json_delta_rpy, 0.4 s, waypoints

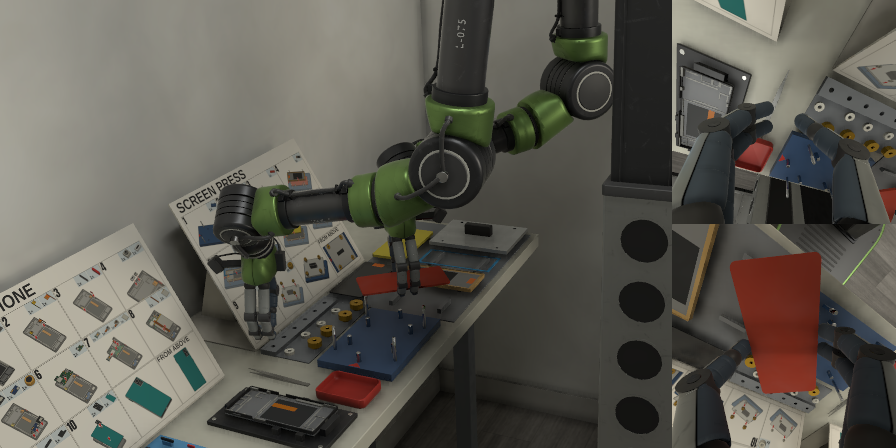R 335 -43 892, 0 -1 -100, -61 79 -1, 72, tips 0 -45 146, 12 44 147, -12 44 147. L 465 207 893, 0 0 -100, 31 -95 0, 23, tips 0 21 146, 12 -20 147, -12 -20 147. Base. Camera -354 1346 1599, 47 -80 -36, -87 -48 -8

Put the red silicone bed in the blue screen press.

{"right": {"position": {"x": -0.8, "y": 51.1, "z": -1.7}, "rotation": {"roll": 0.2, "pitch": 0.1, "yaw": 26.9}, "grip": 0.45, "thumb": {"thumb_x": 0.0, "thumb_y": 3.8, "thumb_z": 0.0}, "index": {"index_x": 0.0, "index_y": -3.6, "index_z": -0.1}, "middle": {"middle_x": 0.0, "middle_y": -3.5, "middle_z": -0.1}}, "left": {"position": {"x": 0.1, "y": 0.2, "z": -0.1}, "thumb": {"thumb_x": 0.0, "thumb_y": -0.8, "thumb_z": -0.1}, "index": {"index_x": 0.0, "index_y": 0.3, "index_z": -0.1}, "middle": {"middle_x": 0.0, "middle_y": -0.1, "middle_z": -0.1}}, "base": {"forward": -0.2, "left": 0.0, "turn_left": 0.0}}
